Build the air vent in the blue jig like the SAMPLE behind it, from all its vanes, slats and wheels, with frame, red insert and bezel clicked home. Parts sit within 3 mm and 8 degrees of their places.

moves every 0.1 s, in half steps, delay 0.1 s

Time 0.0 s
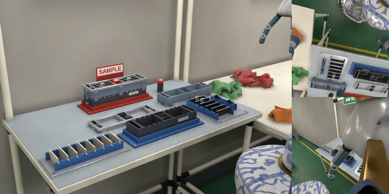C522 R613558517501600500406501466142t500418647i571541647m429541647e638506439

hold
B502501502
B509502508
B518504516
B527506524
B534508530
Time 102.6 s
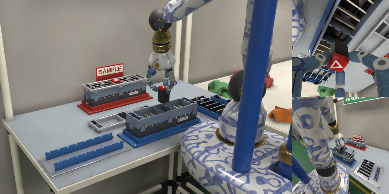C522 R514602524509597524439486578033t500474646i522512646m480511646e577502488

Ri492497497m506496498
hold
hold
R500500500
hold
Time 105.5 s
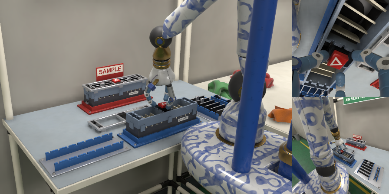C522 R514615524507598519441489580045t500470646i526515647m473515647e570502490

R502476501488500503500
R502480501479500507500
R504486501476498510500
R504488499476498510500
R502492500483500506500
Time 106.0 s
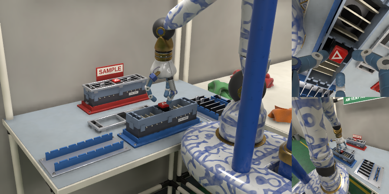C522 R515610524501600503441498580046t500469646i527515647m473515647e574502490

R500496500
hold
hold
R502502500t500504500i496498500m505497500
R501506498500498500500
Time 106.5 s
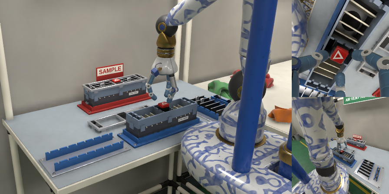C522 R515610524500600500441500581042t500470646i526514647m475514647e574502490

Rt500504500i496498500m505497500
R500504500t500504501i495498500m505497500
Rt500504501i496498500m505497500
R500504500t500505500i496497500m505497500
R500504500t500506500i496497500m505497500
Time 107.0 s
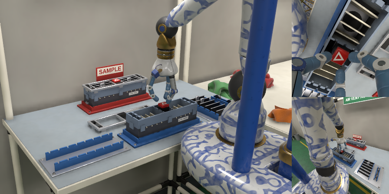C522 R515611524500600500440500580029t500476647i520512647m482511647e574502490

R500504500t500506500i496497500m505497500
R500504500t500505500i495498500m505497500
R500504500t500506500i495498500m505497500
R500508500t500506500i495498500m506497500
R500510500t500506500i495497500m506497500
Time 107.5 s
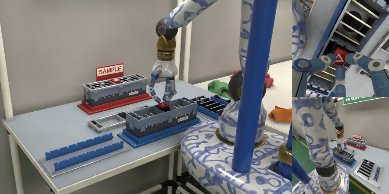C522 R515612524500600500440500580013t500485647i514508647m488507647e573502491

R500512500t500506500i495497500m506497500
R500518500t500501500i495497500m505497500
R498524500t500501499i495497500m504497500
R500528500i495497500
Rm502499500
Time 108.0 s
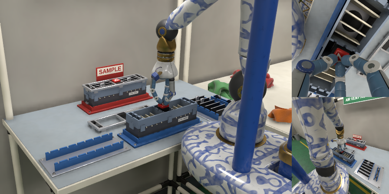C522 R515613524499600500440499580004t500485648i509505646m495502646e572502491

R501526498i495498500
hold
Ri495498500
Ri497499500m501501500
R501516498t500497499i503503501m495505501
R503504497t500488499i514509501m484511501
R504494499t500481499i522513500m477515500
R502488500t500483499i524513500m476515500
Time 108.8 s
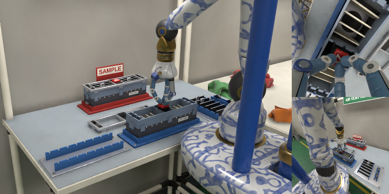C522 R515613524500600500440500580017t500478647i512508646m488507646e573502491

R498490500t500490500
R496496501i506504500m493504500
R497498503500498500500i501501500
R497500503
R499508502
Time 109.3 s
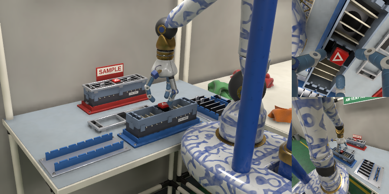C522 R514611524500600500440500580056t500464647i531518646m469518646e573502491

R500518500
R500522500
R500520500
R500512500
hold
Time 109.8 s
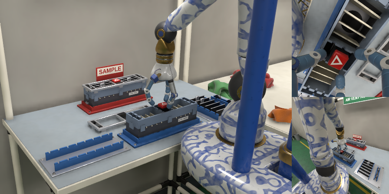C522 R514616524500600500440500580056t500464647i531518646m469518646e570502492

hold
Rt500504500i498499500m502499500
Rt500506500i496498500m504498500
hold
Rt500506500i496498500m504498500
Rt500506500i496498500m504498500
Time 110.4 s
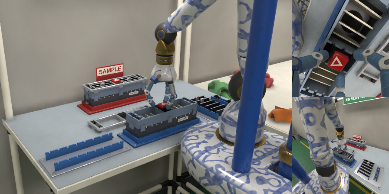C522 R514616524500600500440500580047t500470647i528516646m472516646e570502492

Rt500506500i496497500m504498500
Rt500506500m504498500
Rt500501499i496497500m504497500
Rt500500499i496498500m504497500
Ri496498500m500499500
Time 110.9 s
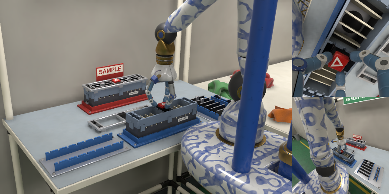C522 R514616524500600500440500580035t500476647i523513646m477514647e570502492

Ri500501500m501500500
Rt500505499i496498498m505498498
Rt500508498i493496497m509495497
Rt500507498
Ri493496497m508495497
R500494500
R500490500
Ri492496497m508495497
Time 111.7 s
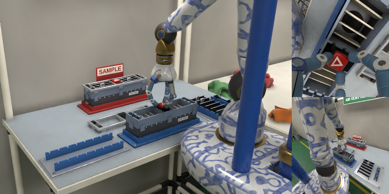C522 R514615524500600500440500580033t500477646i521512646m478513647e570502492

Rt500507497i491495496m510494496
Rt500508497i490495496m511494495
Rm511493495
Rt500506498i492496497m509495497
R500502500t500502499i497499499m503498499
R500506500t500499500i501500500m499500500
Rt500499500i501501500m499501500
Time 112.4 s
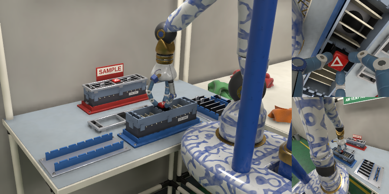C522 R514616524500600500440500580034t500476647i521512646m477513647e570502492

R502498500t500498500i502501500m498501500
R502486500t500498500i502501500m498501500
R500472500t500494500i505503500m495503500
R500466500t500491500i507504500m493504500
R500470500t500492500m495503500
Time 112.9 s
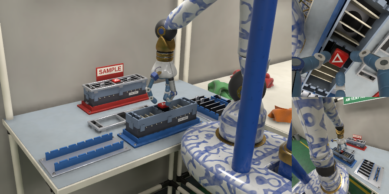C522 R514611524500600500440500580045t500470647i526515646m472516647e573502491

R500482502i504503500
hold
R500498500i501501500
hold
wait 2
B496500500
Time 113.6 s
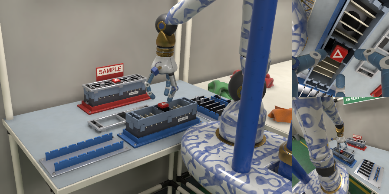C522 R514609524500600500440500580054t500465647i530518646m470518647e574502490

B484499501
B470498503
B463498503
B470499503
B485499501
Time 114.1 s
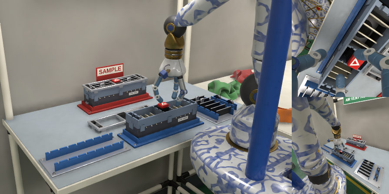C522 R523608513500600500439500579054t500465647i530518646m470518647e583502480

hold
hold
hold
hold
hold
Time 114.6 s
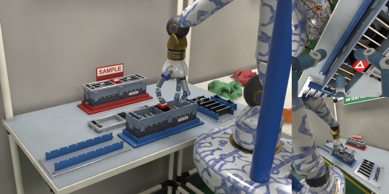C522 R523609513500600500439500579054t500465647i530518646m470518647e583502479

hold
R519502518500496500500t500506500i495497500m505497500
R540504536500488500500t500511500i491494500m510494500
R553504547500478500500t500512500i490494500m511494500
R553504549500468500500t500503499i497498499m504498498
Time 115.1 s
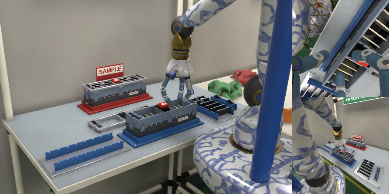C522 R531609520500600500430500572034t500476647i522513647m479512647e585502479

R551504549502462500500t500503499i496498499m504498498
R551506547502462500500t500502500i497499500m502499500
R551506547501462498500t500503500i497499500m503498500
R548504546501462498500
R549504548502462500500t500501500i499499500m500500501
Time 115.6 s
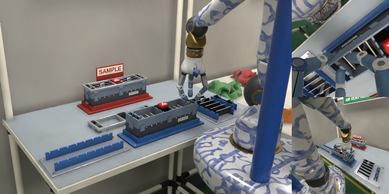C522 R544611533500600500410500544028t500478646i519512646m482511646e587502480

R550504545500462500500t500501500i498499500m502499500
R550504545500462498500i500499501m499500501
R548504546501462498500
R549504548502462500500
R551504547502462500500
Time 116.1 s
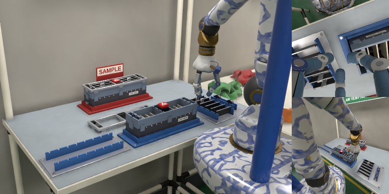C522 R556612544499600499401500514027t500479646i519511647m481511647e585502484

R548506546502462500500
R548506546502462500500
R551506547501462498500
R549506548501462498500
R548506546501462498500
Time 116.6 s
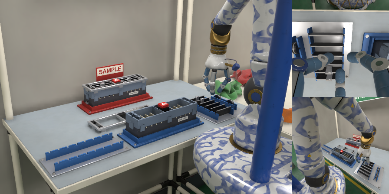C522 R569613556500600499402500480028t500479646i519511647m481511647e579503491

R548508546502462500500
R550510545502462500500
R550512545502462500500
R551516547501464498500
R551520547501466498500
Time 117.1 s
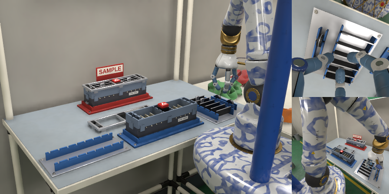C522 R582616568500600500414500449028t500479646i519511647m481511647e575506502

R540524537500478500500
R527526524500488500500
R511518510502496500500
hold
R500500500
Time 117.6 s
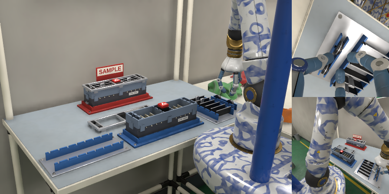C522 R588621574500600500420500440028t500479646i519511647m481511647e574509510

hold
R500502500
R500514498
R499530496
R500536498
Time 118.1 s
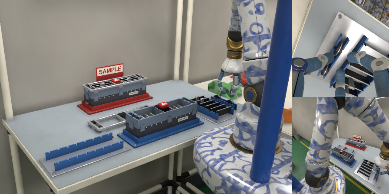C522 R588625574500600500420500440028t500479646i519511647m481511647e573510512

R500536498
R500530500
R500522500
R500512500
hold
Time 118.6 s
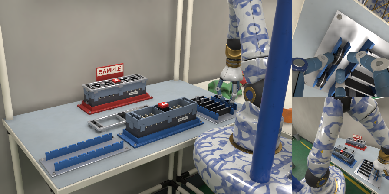C522 R587632573500600500420500440028t500479646i519511647m481511647e573512516

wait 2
Rt500504501i495497500m505497500
hold
Rt500504500i494497499m505497499
Rt500500499i494497499m506497499
Ri495497500
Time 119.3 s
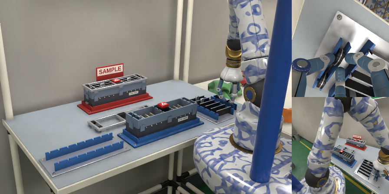C522 R588631574500600500420500440019t500481647i515508647m486508647e573512516

Ri496498500m504498500
Ri496498500m504498500
Ri500500499m504498500
Rm504498500
Ri498498499m501499499
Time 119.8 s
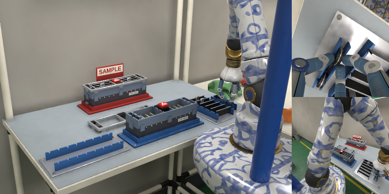C522 R587632573500600500420500440012t500480646i510506646m491505647e573512516

Rt500505498i493496497m505497497
Rt500506498i492495497m506496496
R500490500m505496497
R500468500t500506498i497497498
R500446498m504496497
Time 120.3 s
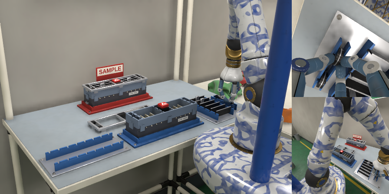C522 R588630574500600500420500440008t500481646i507505645m493505646e573511514

R500432498e504480460
R492432494i497496498m504495497
R478446485
R458458471
R436464456
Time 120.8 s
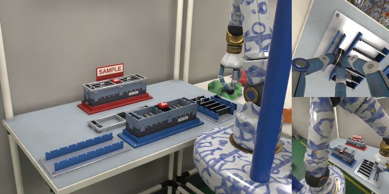C522 R585615571500600501420500440008t500481646i507504645m493505646e575506502

R421468445
R413472441498500500500
R410474438
R408478436m503495498
R408480436
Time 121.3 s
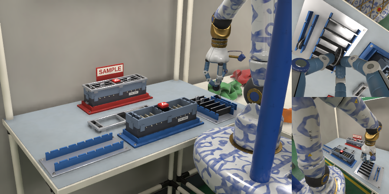C522 R561606555501600501420501440008t500481646i507504645m493505646e582502487

R408482436
R408484436i498496498
R406486437
R406486437
R406486435
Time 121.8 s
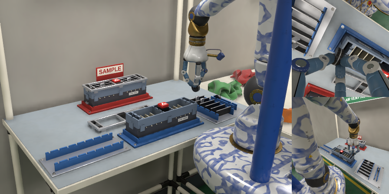C522 R537602538501600501420501440008t500480647i507504645m492504646e583502482

R406486435i499496499m502495497
R406486437
R406488437
R404490437
R404494437
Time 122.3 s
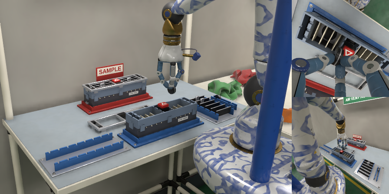C522 R515599523501600501420501440008t500480647i507504646m492504645e576502482

R406496437
R410502438
R418508442
R433518455
R455526470
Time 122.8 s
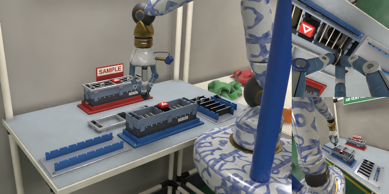C522 R492599507501600500420501440008t500480647i507504646m492504645e563505484

R476536485
R491546496e477508498
R500542500
R502522500
hold
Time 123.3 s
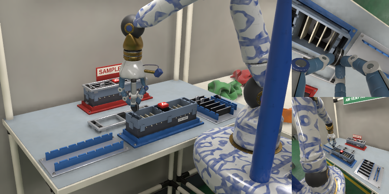C522 R488609504501600500420500440008t500480647i507504646m492504645e557507484

Rm502496499
hold
R498508500500502500500
R494522499501508498500
R493530498503508495500
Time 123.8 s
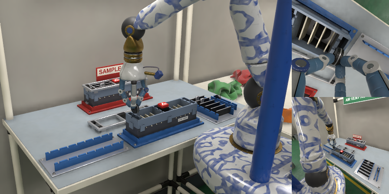C522 R488610504500600500419500441009t500480647i507504646m492504646e555508484

R496528499
R500522500
R502518500
R500512500
hold
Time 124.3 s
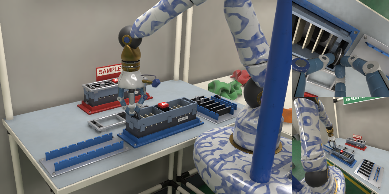C522 R487617504503600501418503443009t500480647i507504646m492504646e552509485

hold
hold
Rt500503499i500498499m501498499
Rt500501500i499500500m501500500
Rt500499500i501501500m499501500
Rt500498500i502501500m498501500
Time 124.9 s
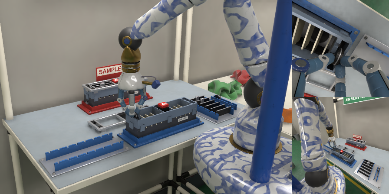C522 R487617504502600501418503443010t500480647i508505646m492505646e552509485

Rt500498500i503501500m497501500
Rt500497500i503501500m497501500
Rt500495499i509505500m491505500
Rt500497499i509505500m491505500
Rt500501500i508504501
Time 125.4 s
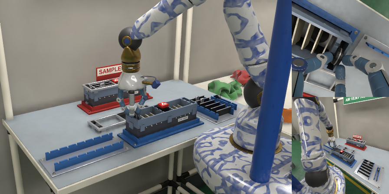C522 R487617504502600501418503443021t500475647i513508646m487508646e552509485

Rt500503500
R500490500i502501501
R500472500t500502500
R505462505
R515466513
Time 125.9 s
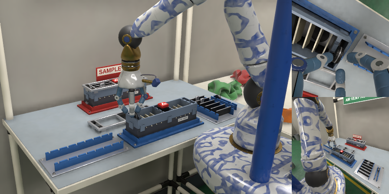C522 R487612504502600501418503443028t500478647i519511647m481511646e554508484

R532474529
R553478549
R570482565
R579488571500500500500
R582492573
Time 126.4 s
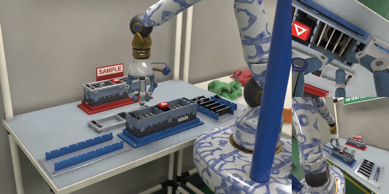C522 R499607515502600501418502443028t500478647i519511647m481511646e565505485

R582494574500498500500
R583498576
R580498575
R580498575
R580500575
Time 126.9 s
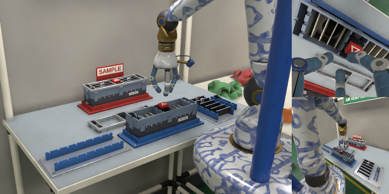C522 R520606535501600500418501442028t500478647i519511647m481511646e573503487

R580502575500498500500
R582500574
R582500574
R580502573
R580504575
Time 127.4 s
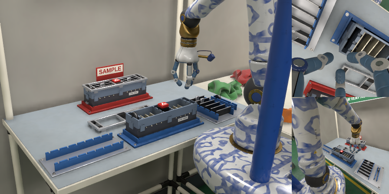C522 R542606554500600500419500442028t500478647i519511647m481511646e575504492

R580504575502498500500
R580506575
R580510575
R578516573e485520555
R575520570e486524559
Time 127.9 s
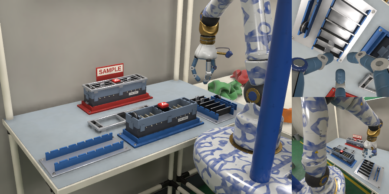C522 R562608574500600500419500441028t500478647i519511647m481511646e572507504

R566524560500498500500
R553530549
R535538535
R519546518
R508556506
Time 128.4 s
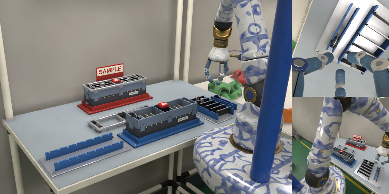C522 R576617587499600499420499440028t500478647i519511647m481511646e571514517

R502566501
R500562500
R500548500
R500528500502500500500
hold
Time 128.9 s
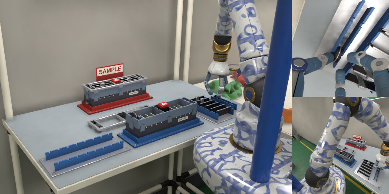C522 R577631587500600499420499440028t500478647i519511647m481511646e569518524

R500502500
hold
hold
Rt500505500i495498500m504498500
hold
Rt500505500i495497500
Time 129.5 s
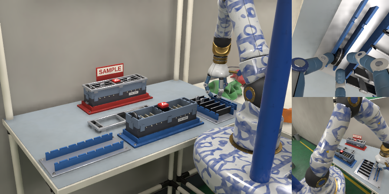C522 R577632587500600500420500440022t500480647i516510647m483510646e569518524

Rt500499500i495497500m504498501
R498500499i495497499m504498500
Ri495497499m504498500
Ri495497500m505497500
Rm504497500
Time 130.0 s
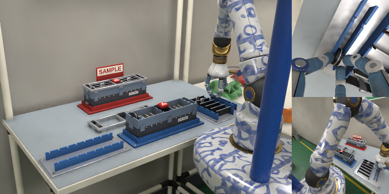C522 R577632587500600500420500440014t500479647i510506647m489506647e569518524

Ri496497500m504497500
Ri495496499m501499499
Rt500504499i496497498m503498498
Rt500508497i493495495m507495496
Rm507495496
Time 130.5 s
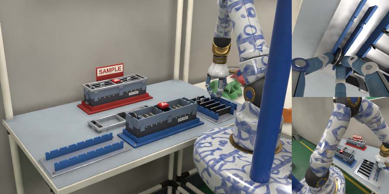C522 R577632587500600500420500440009t500480647i506506647m492505646e569518524

Rt500507497i494494495
hold
hold
R500488500
R500470500
